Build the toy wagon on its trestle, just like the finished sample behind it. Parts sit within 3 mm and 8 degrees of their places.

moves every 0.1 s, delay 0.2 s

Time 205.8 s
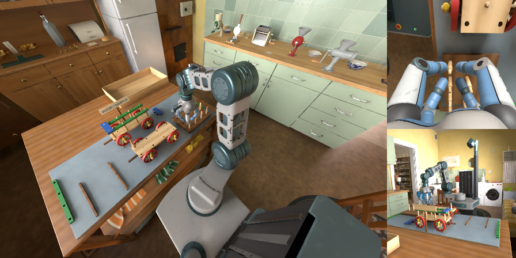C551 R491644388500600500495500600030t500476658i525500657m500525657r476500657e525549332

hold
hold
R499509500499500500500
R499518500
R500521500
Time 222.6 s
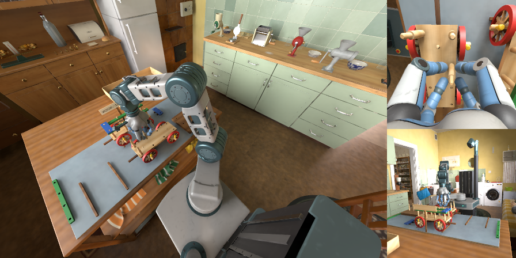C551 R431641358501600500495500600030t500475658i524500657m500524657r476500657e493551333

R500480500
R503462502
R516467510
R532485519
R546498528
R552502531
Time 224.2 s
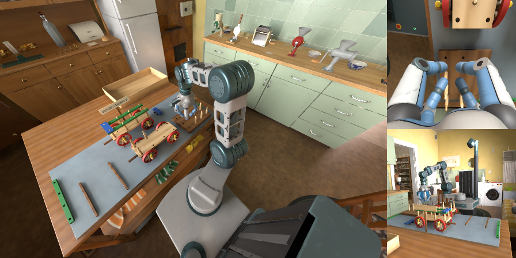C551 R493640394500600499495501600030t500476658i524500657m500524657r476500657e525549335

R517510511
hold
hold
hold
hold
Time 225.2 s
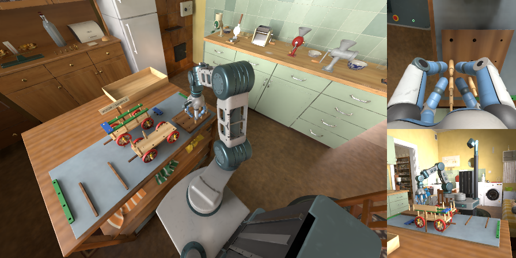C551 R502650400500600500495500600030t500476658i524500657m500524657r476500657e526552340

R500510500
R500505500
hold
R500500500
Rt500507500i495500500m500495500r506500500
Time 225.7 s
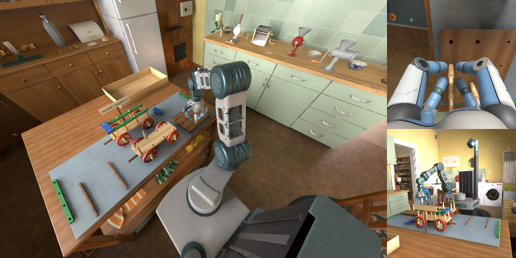C551 R502655400500600500495500600030t500476658i524500657m500524657r476500657e525552342

Rt500513500i489500500m500489500r512500500
R500501500i489500500m500489500r512500500
Ri495500500m500495500r505500500
Rt500502499i496500500m500498500r504500500
Rt500506496i493500496m500492495r508500495
Rt500510494i486500492m500485491r515500491
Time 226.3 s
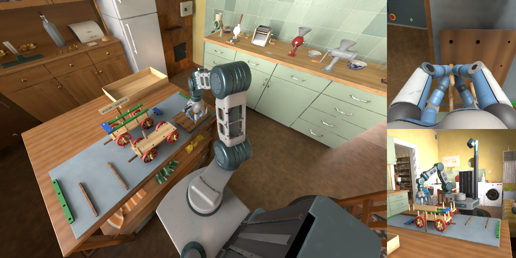C551 R502655400500600501495499600010t500487658i515500658m500516658r485500658e525552342

Rt500512494i484500491m500483491r517500490
Rt500512494i483500490m500482490r518500490
Rt500514492i481500488m500480488r520500487
hold
Rr520500488
R500489500i481500488m500479488
R500471500
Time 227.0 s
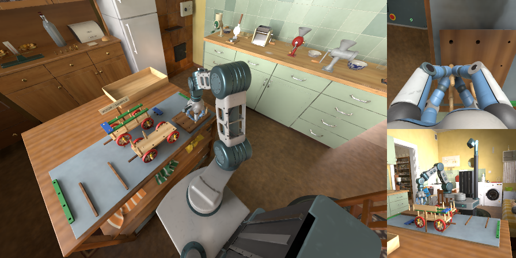C551 R502655400500600500495500600007t500489657i513500656m500514657r487500657e525552342

R494461494
R483463485i480500488r521500487
R472467475
R462470467
R457474462
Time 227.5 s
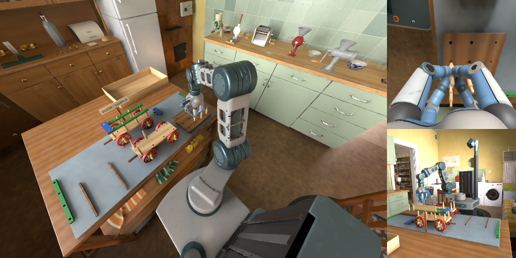C551 R497640396500600501495499600007t500489657i513500656m500514657r487500657e526548333

R454479459
R453482458
R452485457
R451489456
R451493456
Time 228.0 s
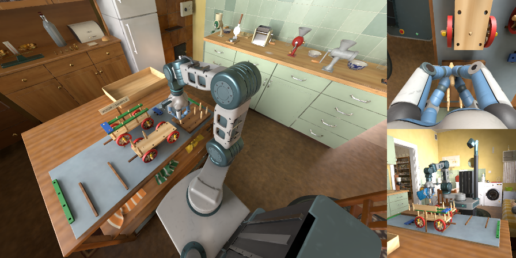C551 R474628375500600501495499600007t500489657i513500656m500514657r487500657e523546324

R452499457
R452506458
R458514463
R468521471499500501500
R481520483
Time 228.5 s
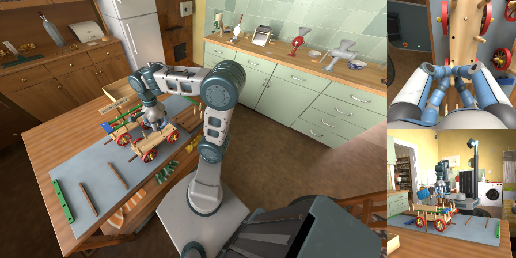C551 R449627353500600501495499600007t500489657i513500656m500514657r487500657e512546326

R492510493
hold
hold
R501500501
hold
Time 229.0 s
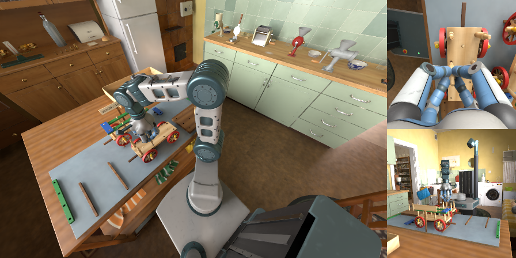C551 R442633346500600500495500600007t500489657i513500656m500514657r487500657e508546326

hold
R501505500501500501500
R502510500502500501500
R502511500
R501510500
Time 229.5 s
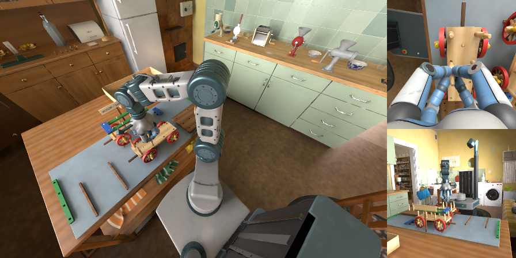C551 R442635347499600501496499600007t500489657i513500656m500514657r487500657e508546326

R500512500
R500513500
R500509500
hold
hold
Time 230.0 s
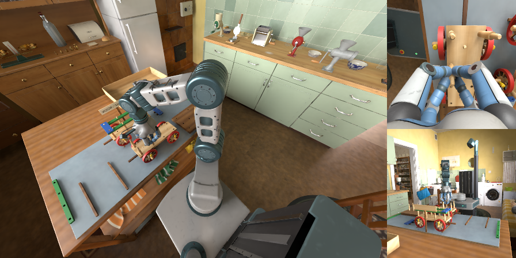C551 R442641347499600502495498600007t500489657i513500656m500514657r487500657e506546327

Rt500510495i485501491m500484491r516501491
R500501500t500503498i495500497m500494497r506500497
Rt500499500i501500500m500501500r499500500
Rt500497500i503500500m500503500r497500500
Rt500495500i505500500m500505500r495500500
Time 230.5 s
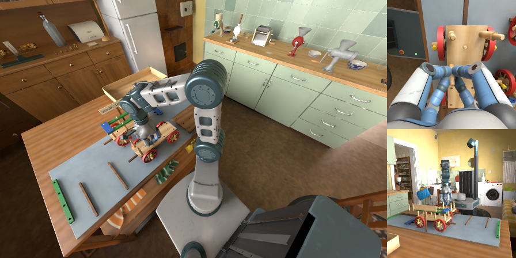C551 R442641347499600502495498600008t500488657i514500657m500515657r487500657e506546327

Rt500488500i511500500m500511500r489500500
Rt500490500i508500500m500508500r491500500
Rm500504500
Ri502500501
hold
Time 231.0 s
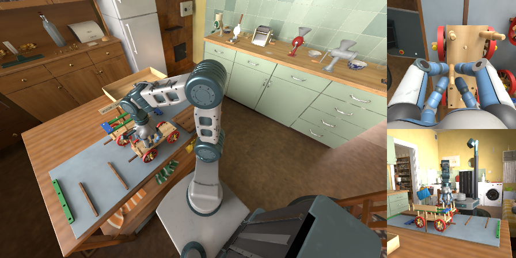C551 R442641347499600502495498600029t500476657i524500657m500525657r477500657e506546327

Rm500500501
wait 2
R500479500
R502462502
R512468514
R522486528
R531497541
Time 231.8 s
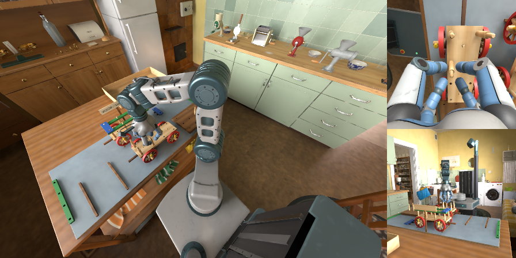C551 R443632348498600502495498600030t500475657i525500658m500525658r475500657e511546326

R537501547
R539503549
R538505549500500499500
R538507550
R538509550
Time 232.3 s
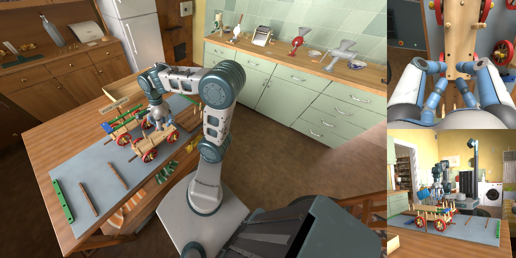C551 R461631370498600501495499600030t500475657i525500658m500525658r475500657e517546327

R538509549
R538510549500500499500
R538511549e503509528
R537512549
R537514548
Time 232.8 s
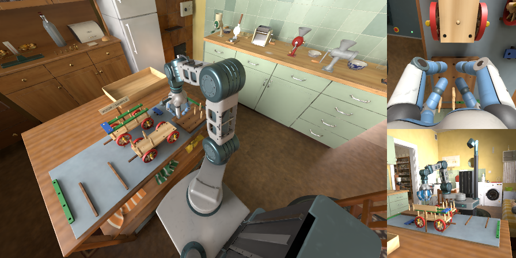C551 R481636396500600500495500600030t500475657i525500658m500525658r475500657e517549339

R535516546
R530517539
R523515530
R511509517
R503503506500500499500
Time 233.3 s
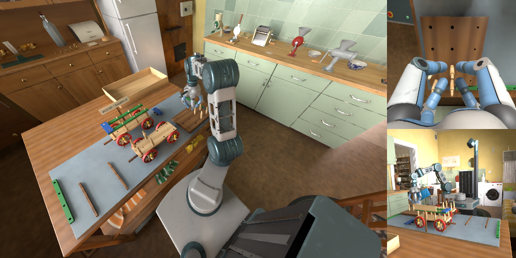C551 R499644418500600500495500600030t500475657i525500658m500525658r475500657e519556354

hold
hold
hold
hold
hold
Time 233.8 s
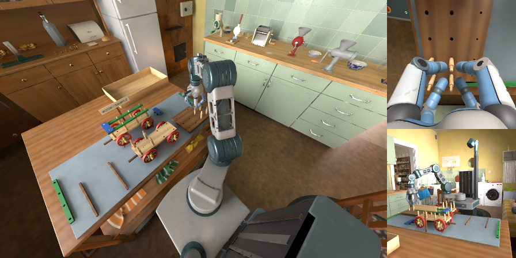C551 R501645421500600500495500600030t500475657i525500658m500525658r475500657e519557355

R499500500
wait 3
R500508499
R500517499
R500521499
R500518500
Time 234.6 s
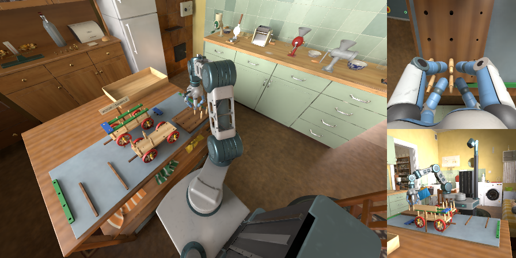C551 R501648421501600500495500600030t500475657i525500658m500525658r475500657e519557356

R500514500
R500510500
R500505500
hold
hold
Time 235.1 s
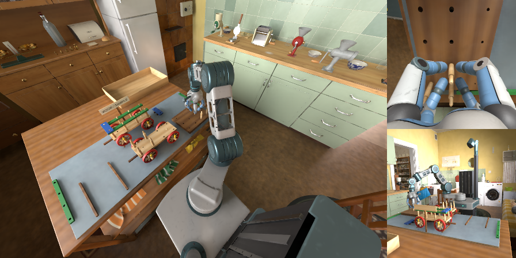C551 R501655421500600500495500600030t500475657i525500658m500525658r475500657e518559358

Rt500505501i494500500m500493500r505500501
Rt500511501i488500500m500487500r511500501
R500501500t500511500i488500499r511500500
Rt500506500i494500500m500494500r506500500
Rt500502499i498500499m500498499r502500499
Rt500506496i492500495m500490494r509500495
